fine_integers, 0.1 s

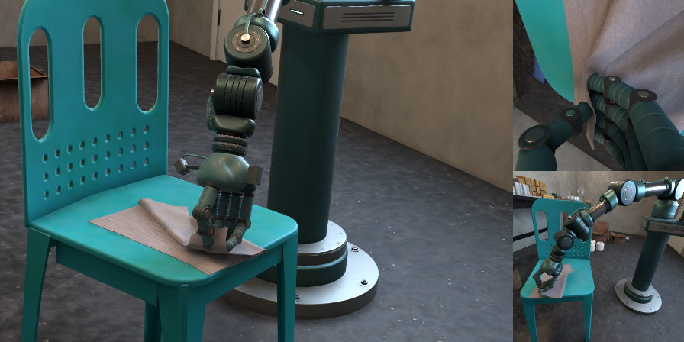R 617 600 474, 30 31 -90, -85 -34 -40, 0, tips 0 -16 142, 35 -5 144, 12 -3 146, -12 -3 146, -35 -5 144. Camera 1295 1732 1066, -52 -79 -33, -85 53 8
61746,60029,47354,-22588,14763,-1195,0,0,-1591,14162,3455,-455,14426,1152,-279,14560,-1151,-297,14552,-3454,-503,14412

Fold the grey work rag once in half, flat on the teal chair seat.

62313,60341,47472,-22208,14503,-1350,0,0,-1291,14362,3454,645,14626,1151,621,14660,-1151,603,14652,-3454,597,14612
